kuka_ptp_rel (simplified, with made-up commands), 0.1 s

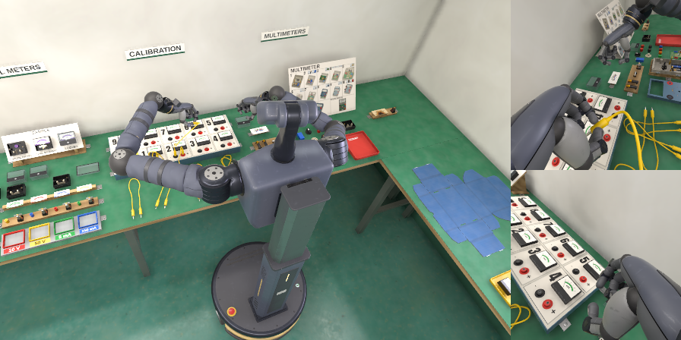R joints 51 38 -48 102 62 -65 28, 572 -87 181, -8 33 -94, 90 43 7, 13, tips 17 27 107, 18 67 108, 6 44 75, -10 40 66, -21 39 59. L joints 84 55 -82 91 123 -62 -15, 527 171 252, -34 -32 -88, -63 77 -3, 1, tips 19 -34 107, 19 -56 109, 6 -45 63, -10 -43 56, -22 -42 51. Torso joints 718. Base. Camera -568 426 1343, 55 -30 -78, -38 -92 8

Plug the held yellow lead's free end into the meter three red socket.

R: GRIP(13.3)
L: PTP_REL {A1 0.53, A2 1.79, A3 0.03, A4 1.65, A5 -0.36, A6 1.13, A7 4.23}
L: GRIP(0.0)
